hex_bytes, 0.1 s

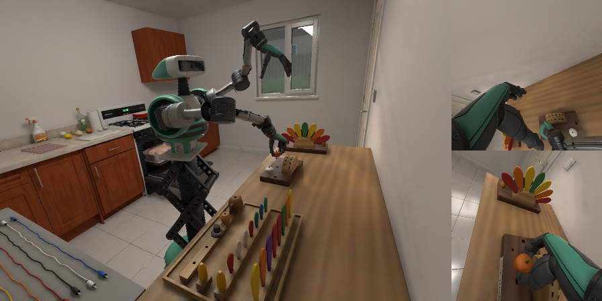R 254 424 1106, -1 100 -1, 88 1 47, 34, tips 16 20 124, 24 70 125, 6 69 125, -10 42 56, -22 42 51. L 222 9 1007, 0 100 0, -97 0 24, 96, tips 15 12 123, 21 -106 124, 4 -106 125, -13 -107 122, -28 -104 102. Base. Camera 1402, -3 33 94, 100 8 0

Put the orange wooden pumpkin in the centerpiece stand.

855891847800800800CDE800800800800800800800800800800800800800800800800800800800800800000800800800800800800800800800800800800800800800800800800
